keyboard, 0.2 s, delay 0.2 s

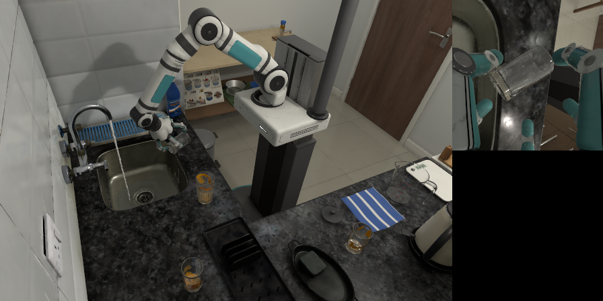R -205 870 1085, 35 79 51, 92 -19 -34, 104, tips 0 -60 146, 57 -19 146, 35 49 146, -35 48 147, -57 -18 146. Base. Camera 1804, 3 66 75, 100 -5 0

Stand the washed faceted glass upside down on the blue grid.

> d3 f23 w6 i2 l1 x1 index -1 1 0 middle -1 -1 0 ring 2 -1 0 little 1 0 0
